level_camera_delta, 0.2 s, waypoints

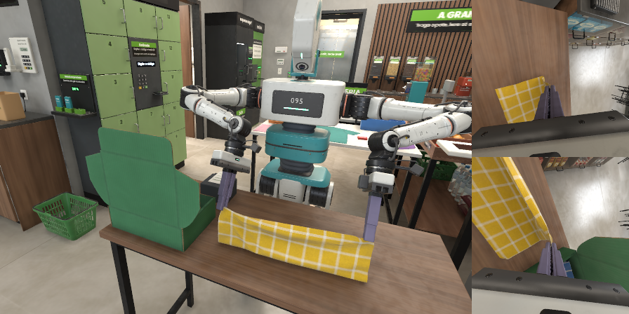R -34 433 683, -20 87 -44, -75 -43 -50, 2. L 361 434 550, -19 87 -45, -30 -49 -82, 2. Base. Camera 558, 1 36 93, 100 -2 0

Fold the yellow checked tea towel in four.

R504508512500496503499 L504508511498500500499 B500500500
